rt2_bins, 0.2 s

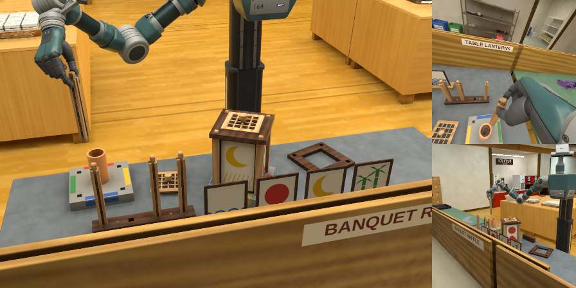R 404 -615 352, 19 33 -92, 90 -43 3, 5, tips 16 33 124, 16 61 125, 7 45 62, -10 43 55, -22 42 51. Base. Camera 1522 -503 800, -83 20 -51, 23 97 0

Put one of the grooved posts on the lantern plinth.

0 111 118 125 128 128 156 255 128 128 128 128 128 128 128 128 128 128 128 128 128 128 128 128 128 128
